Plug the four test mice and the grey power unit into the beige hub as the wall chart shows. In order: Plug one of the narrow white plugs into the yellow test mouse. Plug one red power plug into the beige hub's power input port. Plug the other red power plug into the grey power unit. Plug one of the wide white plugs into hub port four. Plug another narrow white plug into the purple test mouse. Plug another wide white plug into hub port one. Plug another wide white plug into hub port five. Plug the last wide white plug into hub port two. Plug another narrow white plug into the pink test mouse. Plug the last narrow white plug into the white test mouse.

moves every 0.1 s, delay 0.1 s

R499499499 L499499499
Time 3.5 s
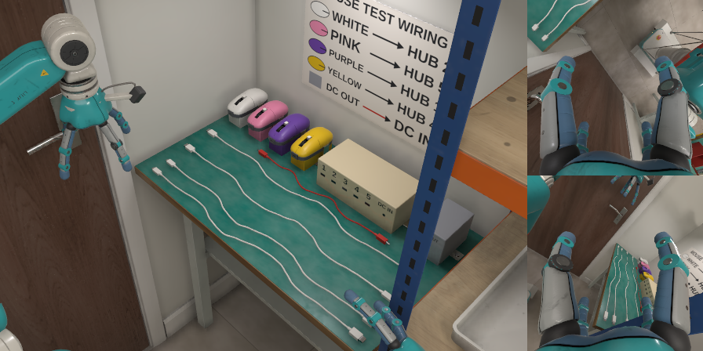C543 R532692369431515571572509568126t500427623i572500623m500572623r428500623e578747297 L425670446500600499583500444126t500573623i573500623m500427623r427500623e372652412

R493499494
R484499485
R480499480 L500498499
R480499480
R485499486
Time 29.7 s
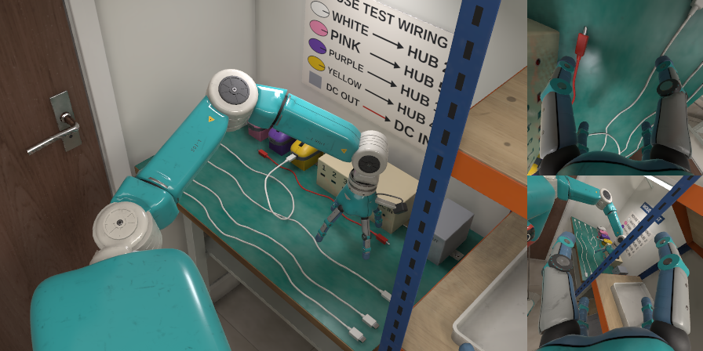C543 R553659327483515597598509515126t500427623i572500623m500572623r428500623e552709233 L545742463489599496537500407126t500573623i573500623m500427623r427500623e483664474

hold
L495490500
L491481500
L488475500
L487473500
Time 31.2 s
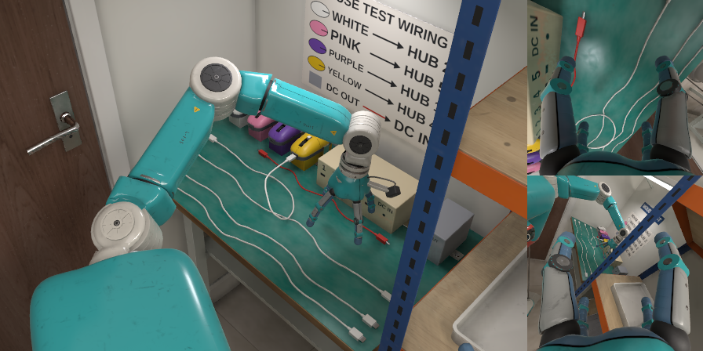C543 R553659327483515597598509515126t500427623i572500623m500572623r428500623e552709233 L540732463489599495537500407126t500573623i573500623m500427623r427500623e476659476

L510522500501500499500
L508517500
L505514502
L503512503500500498500e504504499
L502510503501500498500
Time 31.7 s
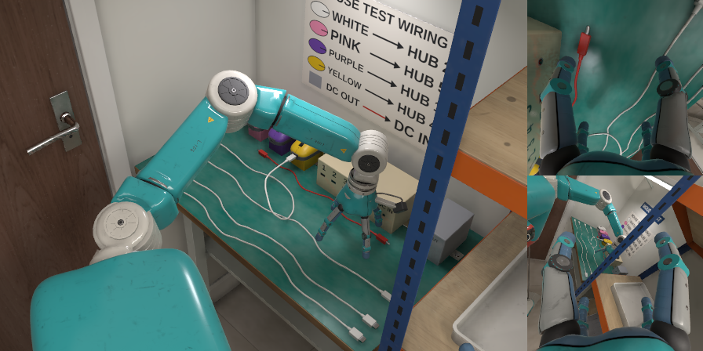C543 R553659327483515597598509515126t500427623i572500623m500572623r428500623e552709233 L545743464490599496537500407126t500573623i573500623m500427623r427500623e483666475

L501509502501500498500
L500509501
L499507500
L499504499
L500502499
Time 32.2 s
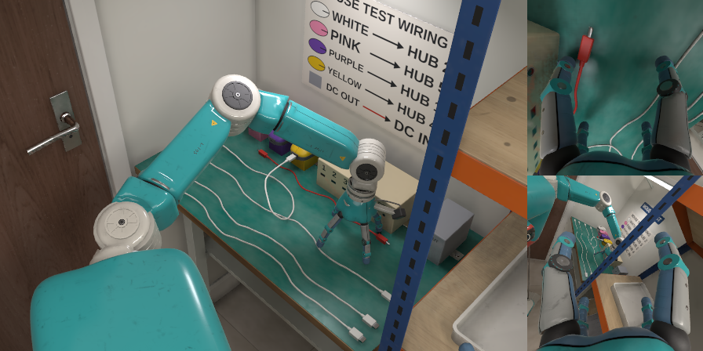C543 R553659327483515597598509515126t500427623i572500623m500572623r428500623e552709233 L546749465492600497537500407126t500573623i573500623m500427623r427500623e483668475

L499501499
L498499499500500501500
L496498497499500502500
L494497494499500503500
L492497492
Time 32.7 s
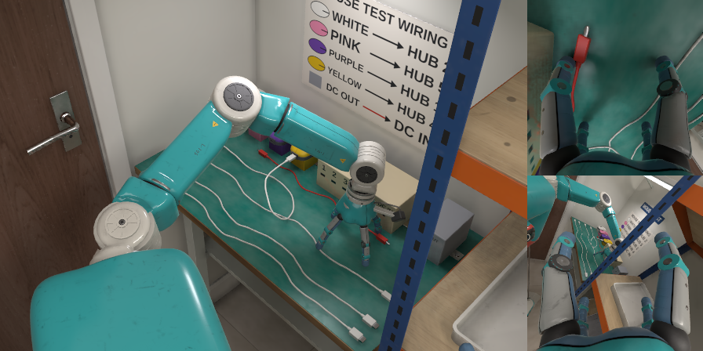C543 R553659327483515597598509516126t500427623i572500623m500572623r428500623e552709233 L545750464491600496537500407126t500573623i573500623m500427623r427500623e484668475

L490497491
L489498490
L489498491
L492496493
L495493496
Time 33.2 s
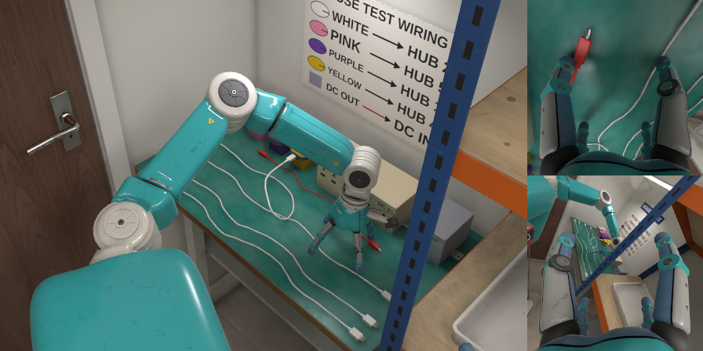C543 R553659327483515597598509516126t500427623i572500623m500572623r428500623e552709233 L540749460489599496537500407126t500573623i573500623m500427623r427500623e481666476

L498489498
L500486500
L500489500
hold
hold
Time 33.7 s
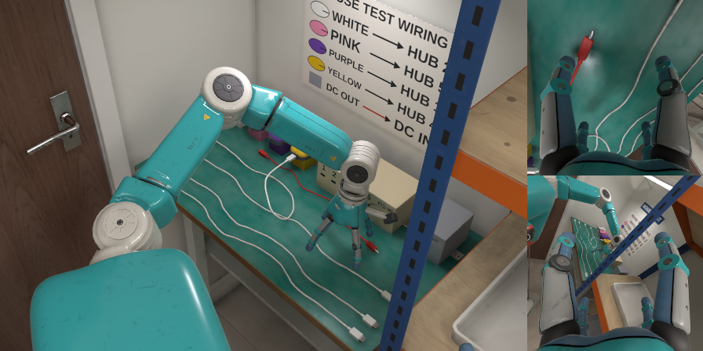C543 R553659327483515597598509516126t500427623i572500623m500572623r428500623e552709233 L539745459489599496537500407126t500573623i573500623m500427623r427500623e480664476

hold
L501498500499501499500t500491500i491500500m500509500r509500500
L503497501498503498500t500488500i488500500m500512500r512500500
L504497502497504497500t500489500i489500500m500511500r511500500
L504497502497504496500t500492499i489500499m500510499r510500499
L504497502498505495500t500494500i489500500m500510500r511500500
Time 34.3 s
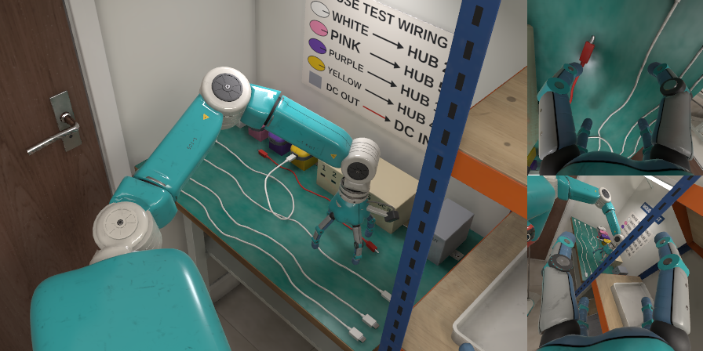C543 R553659327483515597598509516126t500427623i572500623m500572623r428500623e552709233 L541744459491599494533497406110t500562624i561500623m500439624r439500624e479664476

L505496502498506495500t500495500i488500500m500511500r511500500
L506496501497506495500t500494500i488500500m500512500r512500500
L506497502497505495500t500493500i488500500m500511500r511500500
L506498502497505495500t500492500i488500500m500511500r512500500
L506498502498505495500t500492500i488500500m500512500r512500500
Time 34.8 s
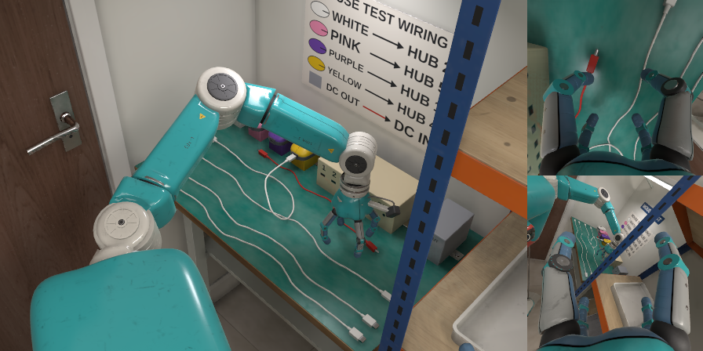C543 R553659327483515597598509516126t500427623i572500623m500572623r428500623e552709233 L544743460500599489523490403083t500552623i544500623m500455623r455500623e477666478

L505498502498505494500t500492500i488500500m500512500r512500500
L506498503498505494500t500491500i488500500m500513500r512500500
L506499503498505495500t500488500i495500500m500511500r508500500
L506499502498505495500t500488500i495500500m500506500r506500500
L506499502498506495500t500487500i496500500m500504500r504500500
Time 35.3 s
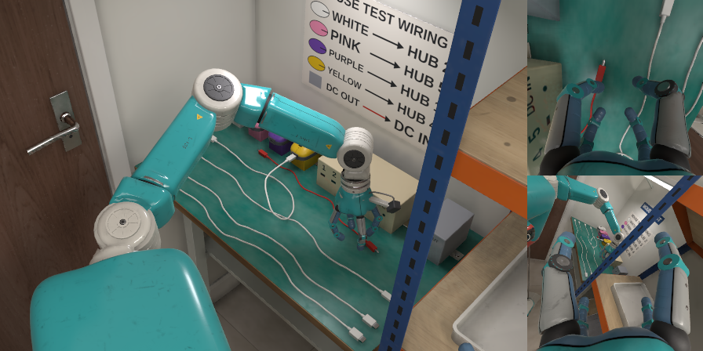C543 R553659327483515597598509516126t500427623i572500623m500572623r428500623e552709233 L548743461508598485513484402052t500538624i528500623m500472624r471500624e475668479

L506500503498506494500t500495498i491500497m500509497r509500497
L507500503498505494500t500483493i472500487m500527487r527500487
L507500503498505495500t500495499i494500498m500506498r506500498
L506500503499505495500t500485495i484500492m500516492r516500492
L506500503499504495500t500505503i514500506m500485506r486500506
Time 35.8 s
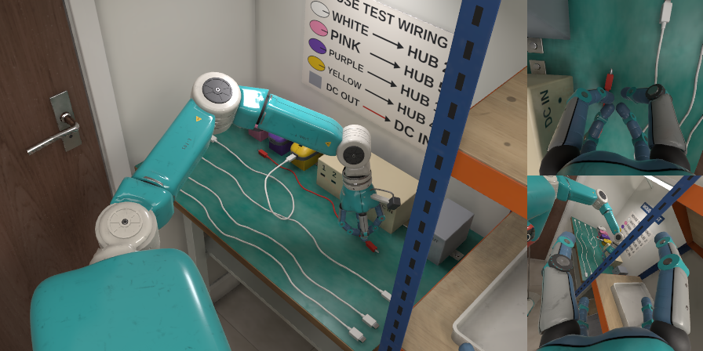C543 R553659327483515597598509516126t500427623i572500623m500572623r428500623e552709233 L552743463516597479501479402014t500519620i510500617m500491617r490500617e475670480

L505500502499503495500i514500506
L503500501499503496500t500509504
L501499501r493500502
hold
hold
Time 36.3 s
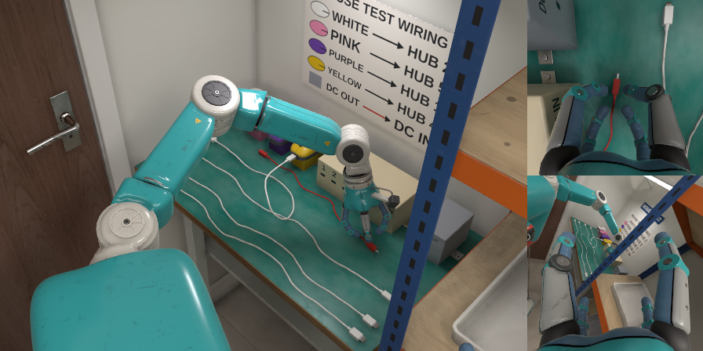C543 R553659327483515597598509516126t500427623i572500623m500572623r428500623e552709233 L555744464522595477493478403033t500524623i523500623m500477623r477500623e474672481

hold
L500502498501503501500e506498497
L501505497502506502500
L502508497503507502500
L501511497503507503500
L501511498503506502500
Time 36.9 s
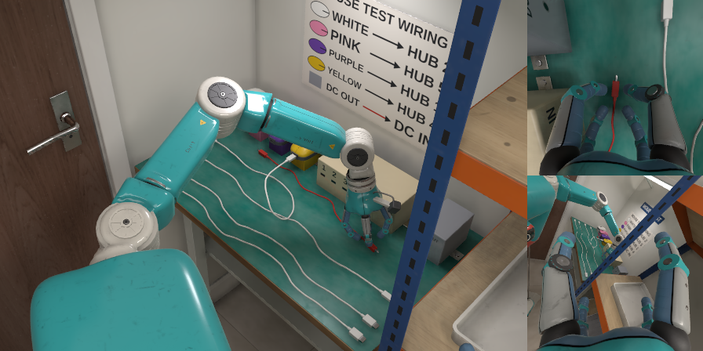C543 R553659327483515597598509515126t500427623i572500623m500572623r428500623e552709233 L555746463518596478487480403035t500524623i524500623m500476623r476500623e477673480

L501509498502504501500
L500505499
hold
hold
L499501500t500495500i495500500m500503501r503500501
L498501501t500494500m500504501r504500501
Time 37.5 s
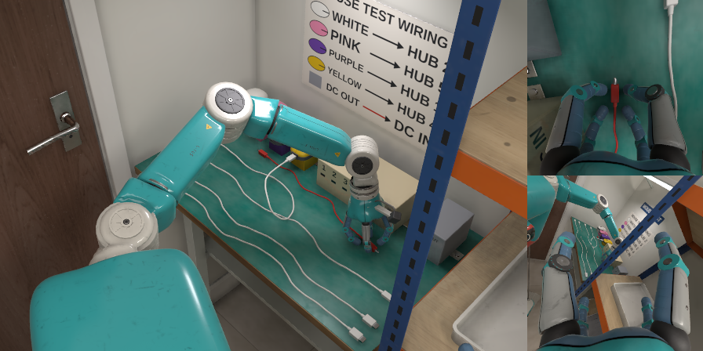C543 R553659327483515597598509515126t500427623i572500623m500572623r428500623e552709233 L556750463514597480481483403034t500524623i524500623m500476623r476500623e480674478

L499501500t500494500i494500500
Lt500494500i494500500m500505500r505500500
L499502498t500494500i494500500m500506500r505500500
Lt500494500i494500500r505500500
Lt500498500m500505500r505500500
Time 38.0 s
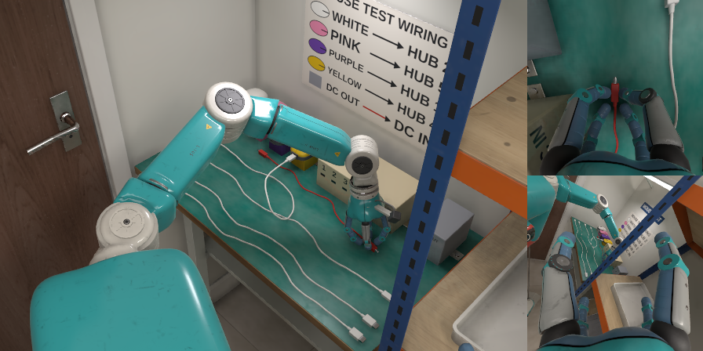C543 R553659327483515597598509516126t500427623i572500623m500572623r428500623e552709233 L556750463515597480481483403019t500515624i516500624m500483623r483500623e480674479

L499502499t500500499i499500499m500505500r505500500
Lm500505500r505500500
Lm500505500r505500500
L499502499t500499499i497500499m500501499r501500499
Lt500483491i476500486m500522485r522500485
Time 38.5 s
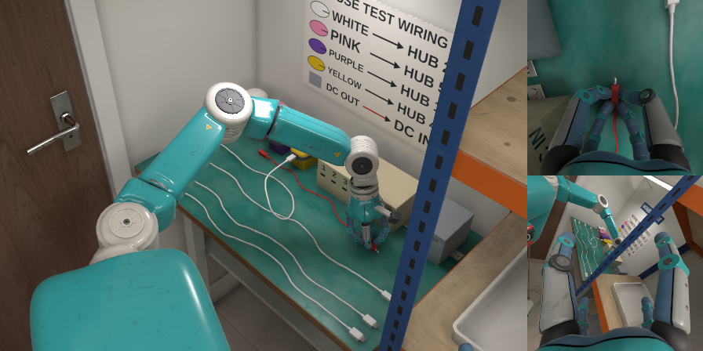C543 R553659327483515597598509516126t500427623i572500623m500572623r428500623e552709233 L556750463515597480481483403013t500515623i516500624m500488624r489500624e480675479

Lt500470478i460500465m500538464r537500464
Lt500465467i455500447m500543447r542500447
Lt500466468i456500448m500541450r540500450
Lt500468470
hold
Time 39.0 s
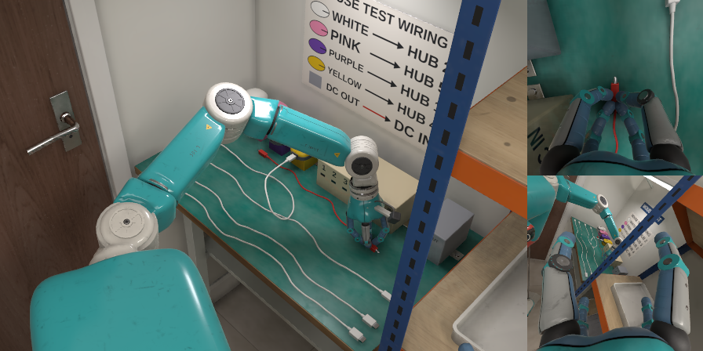C543 R553659327483515597598509516126t500427623i572500623m500572623r428500623e552709233 L556751463515597480481483403005t500511621i513500623m500492621r493500621e480675479

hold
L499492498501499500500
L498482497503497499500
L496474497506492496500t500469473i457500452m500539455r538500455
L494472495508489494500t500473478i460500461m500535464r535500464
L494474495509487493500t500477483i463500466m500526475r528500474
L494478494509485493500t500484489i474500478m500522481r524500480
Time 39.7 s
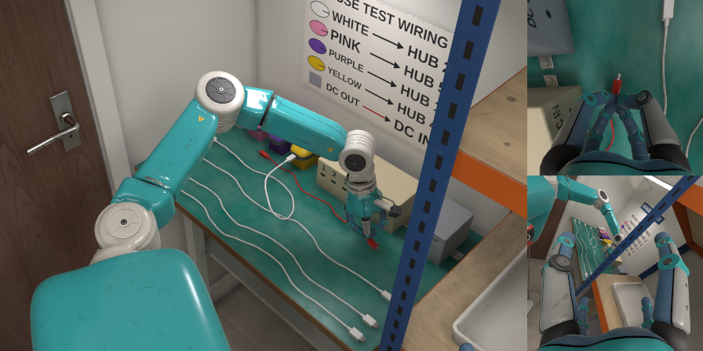C543 R553659327483515597598509516126t500427623i572500623m500572623r428500623e552709233 L554742462521597490491491401000t500506619i506500620m500498618r496500618e475667479

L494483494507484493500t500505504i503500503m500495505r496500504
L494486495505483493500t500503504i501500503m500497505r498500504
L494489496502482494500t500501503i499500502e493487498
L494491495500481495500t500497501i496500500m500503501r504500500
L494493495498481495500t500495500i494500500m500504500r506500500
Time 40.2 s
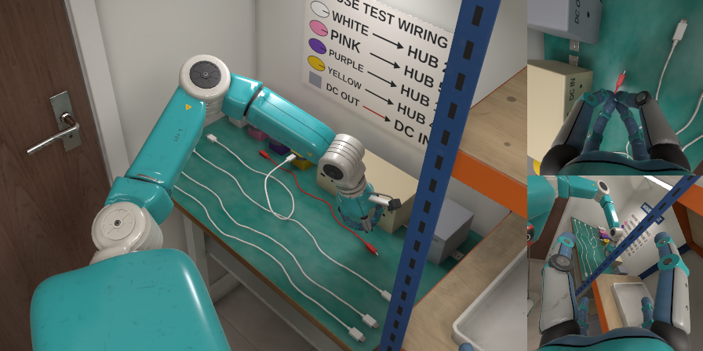C543 R553659327483515597598509516126t500427623i572500623m500572623r428500623e552709233 L552733460533594509521502402003t500509623i509500624m500493623r491500624e470658478

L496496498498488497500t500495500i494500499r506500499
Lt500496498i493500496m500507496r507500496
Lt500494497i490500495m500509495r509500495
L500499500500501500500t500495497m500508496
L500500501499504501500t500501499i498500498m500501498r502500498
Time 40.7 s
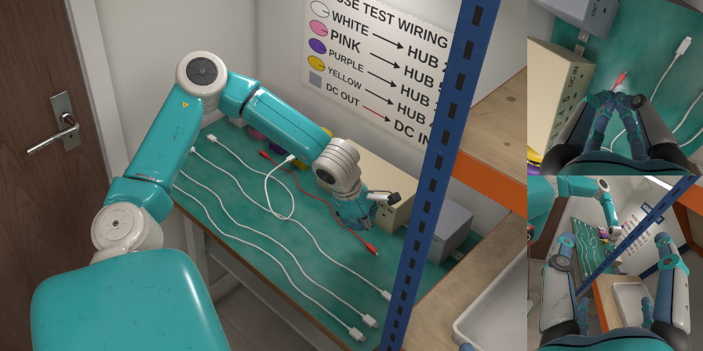C543 R553659327483515597598509516126t500427623i572500623m500572623r428500623e552709233 L550732459535593514538499408000t500507624i508500624m500494624r492500624e469657478

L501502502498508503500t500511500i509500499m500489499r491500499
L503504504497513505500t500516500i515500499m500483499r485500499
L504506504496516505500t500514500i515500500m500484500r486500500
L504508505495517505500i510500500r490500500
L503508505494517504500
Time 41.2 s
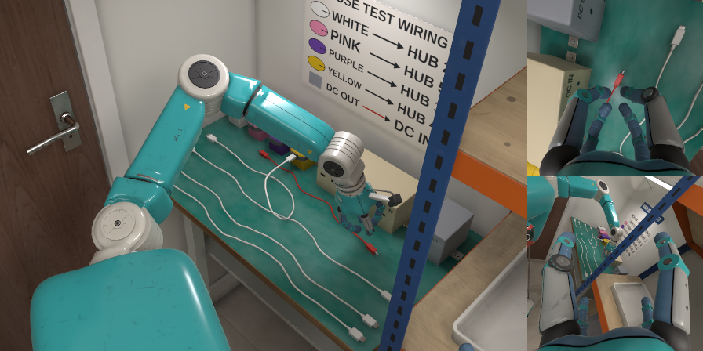C543 R553659327483515597598509515126t500427623i572500623m500572623r428500623e552709233 L552734460531595503521497402026t500521624i519500623m500481623r481500623e470660479

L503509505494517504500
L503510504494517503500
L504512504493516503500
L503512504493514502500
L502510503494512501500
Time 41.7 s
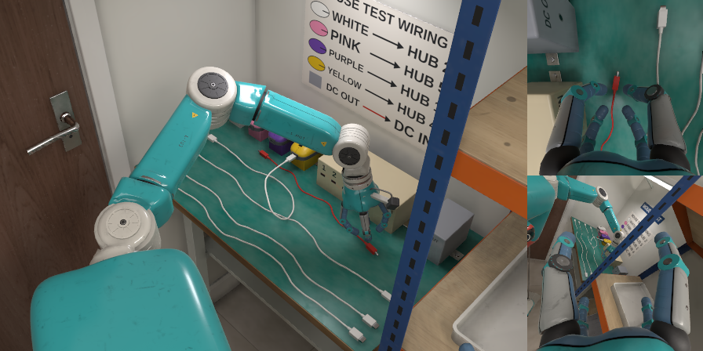C543 R553659327483515597598509515126t500427623i572500623m500572623r428500623e552709233 L554740462522596483491485402034t500524623i524500623m500476623r476500623e473668480

L501507502495508501500
hold
L500500500500501500500
hold
hold
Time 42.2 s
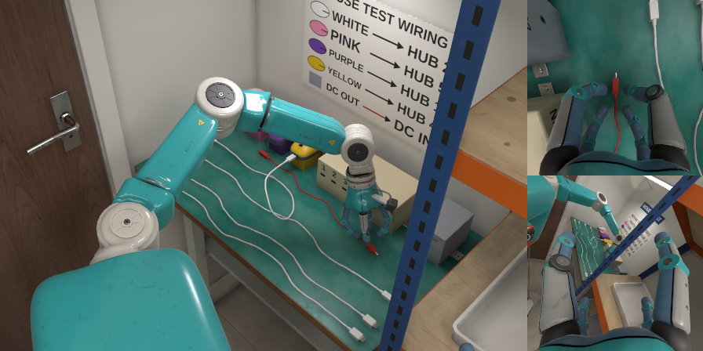C543 R553659327483515597598509515126t500427623i572500623m500572623r428500623e552709233 L555744463518595474479478405034t500524623i524500623m500476623r476500623e476673480

L500506497502499502500
L501513494504498503500
L502514495504498502500
L501511497503499501500
L499507499501500501500
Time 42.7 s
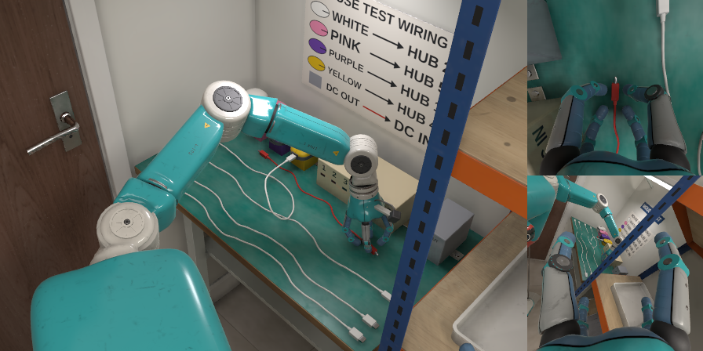C543 R553659327483515597598509515126t500427623i572500623m500572623r428500623e552709233 L555749461515597479481482403034t500524623i524500623m500476623r476500623e479674479

hold
Lm500499500
hold
Lt500495500i495500500m500504501r503500501
L498501500t500494500i494500500r504500501
Lt500494499m500505500r504500500
Lt500494500i494500500m500506500r505500500
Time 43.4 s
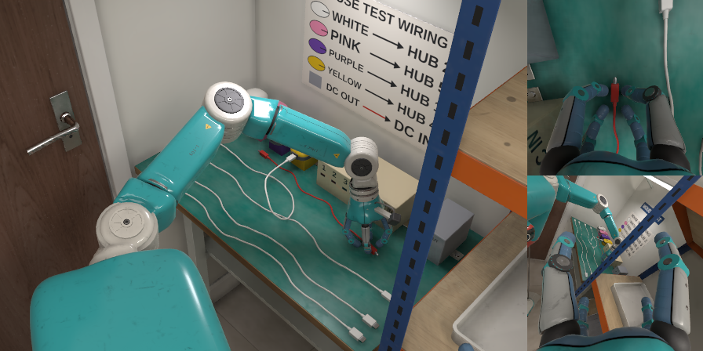C543 R553659327483515597598509516126t500427623i572500623m500572623r428500623e552709233 L555750461514597479481482403028t500520623i521500624m500479623r478500623e479674479

L500501499t500495500i494500500m500506500r505500500
L500501499t500495500i494500500m500505500r505500500
Lt500498500i498500499m500505500r505500500
L499501499t500500499m500505500r505500500
Lm500505500r505500500
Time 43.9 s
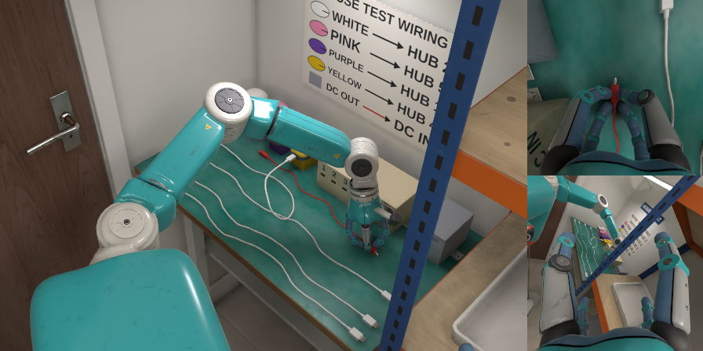C543 R553659327483515597598509516126t500427623i572500623m500572623r428500623e552709233 L555750461515597479481482403014t500514624i515500624m500486623r485500623e480675479

Lm500501500r505500500
L499502499r505500500
Lt500485492i478500487m500522486r521500486
Lt500472480i462500467m500538465r536500465
Lt500467471i457500452m500543449r541500449
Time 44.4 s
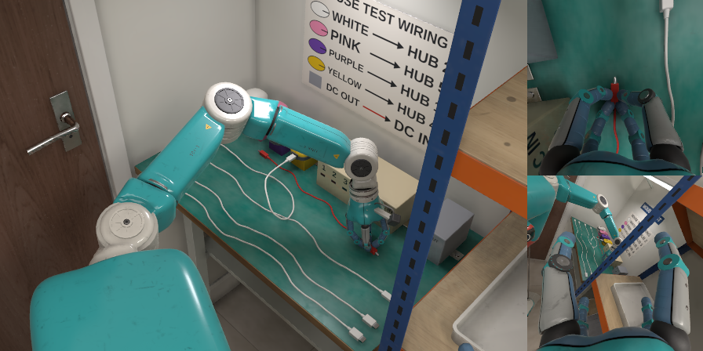C543 R553659327483515597598509516126t500427623i572500623m500572623r428500623e552709233 L555751461515597479481482403007t500512622i513500622m500491622r491500623e480675479

Lt500471476i459500459m500539458r537500459
Lt500471475i459500457m500539456r538500457
Lt500471474i459500456m500539455r538500456
Lt500470474i458500455m500539454r539500455
Lt500470473i458500454m500540453r539500454
L499500499t500469472i458500452m500540451r539500452e501498499
L499492499501499500500t500469471i457500451m500540450r539500451e498492499
L498483498503497499500t500468470i457500449m500541448r540500449e494487500
L497474497506492496500t500472476i459500458m500538457r537500458e490478500
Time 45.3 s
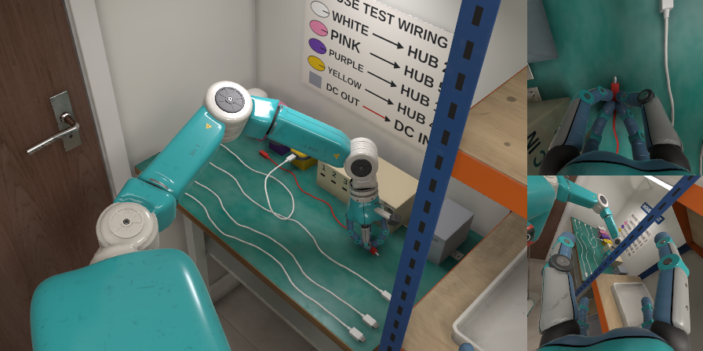C543 R553659327483515597598509516126t500427623i572500623m500572623r428500623e552709233 L555750461515597480482483403005t500511621i513500622m500493621r493500621e479673478

L496472496508489494500t500476482i464500468m500534467r533500468e487475500
L495474495509487493500m500534468
L494479496509485493500
L494482496507484493500
L494486496505483494500
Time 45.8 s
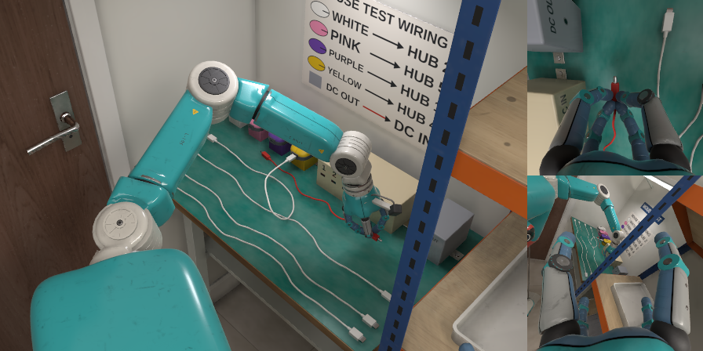C543 R553659327483515597598509516126t500427623i572500623m500572623r428500623e552709233 L554737460527596499502498400005t500511621i513500622m500493622r493500621e473661478

L495489496502482494500
L495491496500481494500
L494493497498481495500
L494495497496482496500
L495497497495482496500
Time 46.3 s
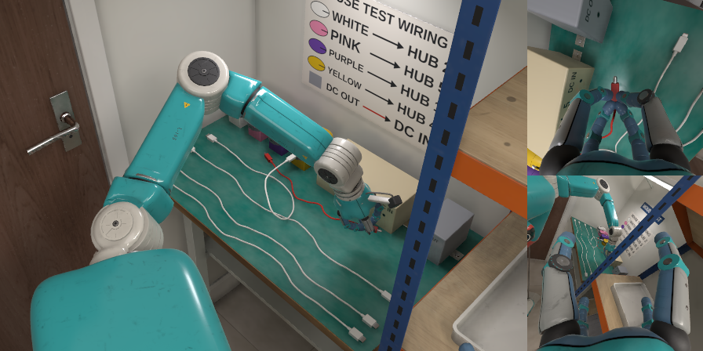C543 R553659327483515597598509516126t500427623i572500623m500572623r428500623e552709233 L551732458535593513535500406005t500511621i513500622m500493622r493500621e470657478

L495498497495482496500
L495498497494482497500e499497499
L495498497493482497500
L495499497493482497500
L495500498493482497500
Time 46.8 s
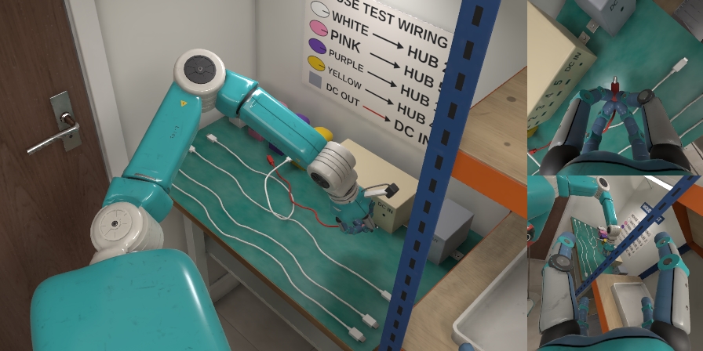C543 R553659327483515597598509516126t500427623i572500623m500572623r428500623e552709233 L549731457537592515564487424005t500511621i513500622m500493622r493500621e468656478

L495501498493482498500
L496502499493482498500
L497503499494482498500
L498503500494482499500
L499505500495482499500e506500498
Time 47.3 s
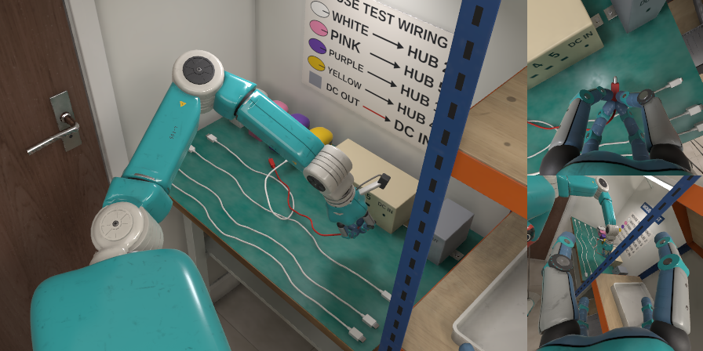C543 R553659327483515597598509516126t500427623i572500623m500572623r428500623e552709233 L547733456535592516584476452005t500511621i513500622m500493622r493500621e468657479

L500506502496481499500e508500497
L501508503497481500500e511502496
L502511504498482501500
L504511504500486502500
L504508504501490501500
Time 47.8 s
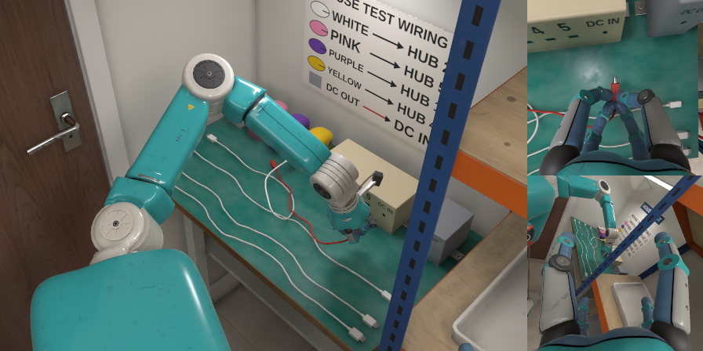C543 R553659327483515597598509515126t500427623i572500623m500572623r428500623e552709233 L547738457529593521595473486005t500511621i513500622m500493622r493500621e473658477

L502504502
L500500500500499500500
L499499500
hold
L500498501
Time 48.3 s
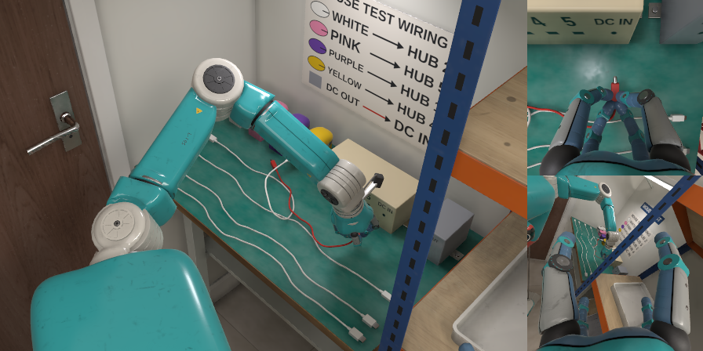C543 R553659327483515597598509515126t500427623i572500623m500572623r428500623e552709233 L548740459526593524597475494005t500511621i513500622m500493622r493500621e476659476

L505498505498499501500
L510499511497498503500
L515500515497498503500
L517499516497499503500
L514499514497499502500
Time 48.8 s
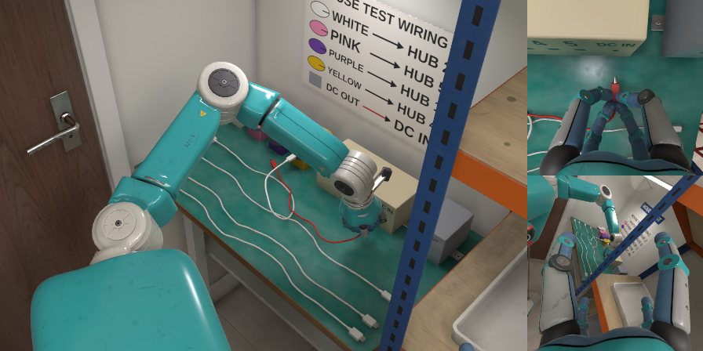C543 R553659327483515597598509515126t500427623i572500623m500572623r428500623e552709233 L553741464522595521598478498005t500511621i513500622m500493622r493500621e478661475

L510499511
L506499507
L504498505
L503498504
L503498503
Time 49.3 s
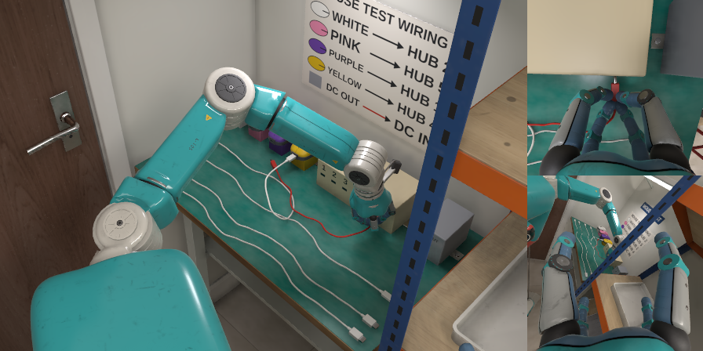C543 R553659327483515597598509515126t500427623i572500623m500572623r428500623e552709233 L558741469520596519598480499005t500511621i513500622m500493622r493500621e481663475

L503498502
L503499504t500474480i463500465m500535464r535500465
Lt500472476i460500459m500538458r537500459
Lt500469472i458500453m500540451r539500452
Lt500468470i457500450m500541448r540500449
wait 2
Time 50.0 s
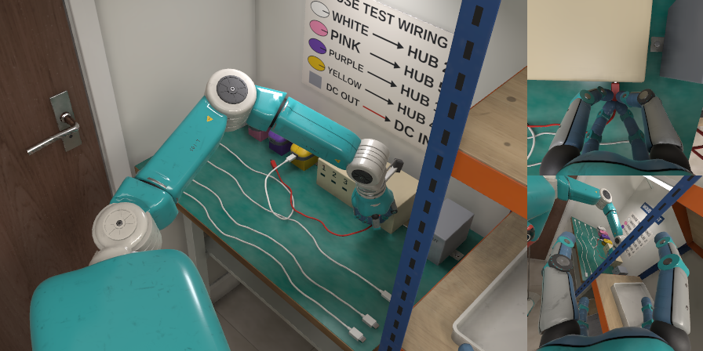C543 R553659327483515598598509516126t500427623i572500623m500572623r428500623e552709233 L559741469520596519598480499005t500511621i513500622m500493622r493500621e482664474

L503499504
L504499505500500500500
L505499506
L506499506
hold
hold
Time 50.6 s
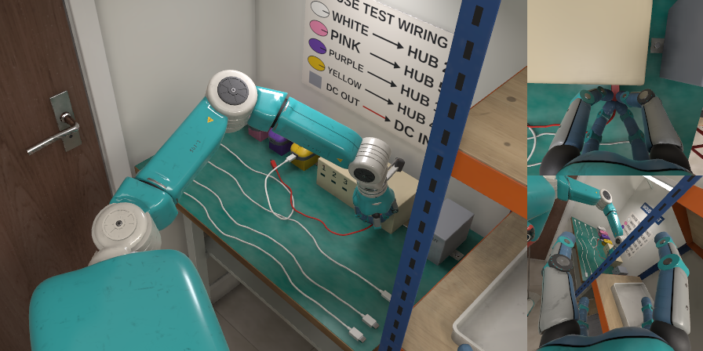C543 R552659326483515598598509516126t500427623i572500623m500572623r428500623e552709233 L560741470519596518598481499005t500511621i513500622m500493622r493500621e483665474

L502499502
L501499501
L499499500
L498499499
hold
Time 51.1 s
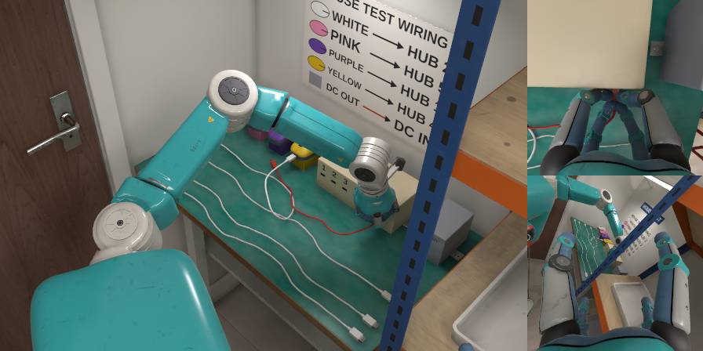C543 R553659327483515597598509516126t500427623i572500623m500572623r428500623e552709233 L560741470520596519598480499005t500511621i513500622m500493622r493500621e483665474

Lt500471475i460500458m500538457r537500458
Lt500473478i461500462m500537461r536500462
Lt500470474i459500456m500539455r538500456
Lt500469473i458500454m500539453r539500454
L499499499t500477482i466500468m500532468r531500469
L499499500t500496496i488500491m500508492r507500492
L498499499t500511501i509500500m500486501r486500501
L498499498t500514502i512500501m500482502r482500502
Lt500514503i514500502m500480503r481500503
L499498499t500506502i508500502m500490502r491500502
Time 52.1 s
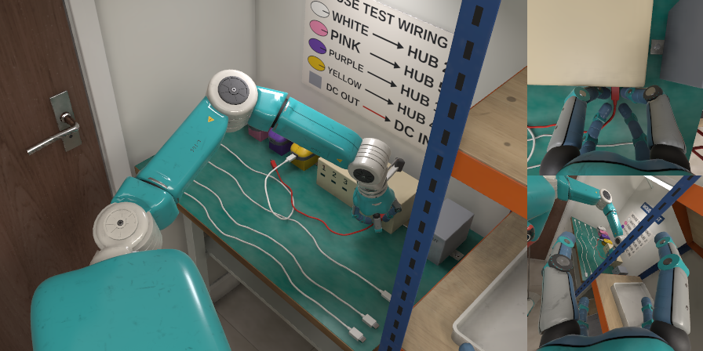C543 R553659327483515597598509516126t500427623i572500623m500572623r428500623e552709233 L560741470520596519598480499028t500522622i520500622m500481622r480500622e483664474

Li502500501m500498501r498500501
Lt500499499i498500499m500503499r503500499
L498496500500499499500t500492497i490500496m500511496r511500496
L494487498500497498500e493490501
L489478495499495496500t500501501i503500501m500498501r498500501e487484502
L484475493497491493500i507500503e478485506
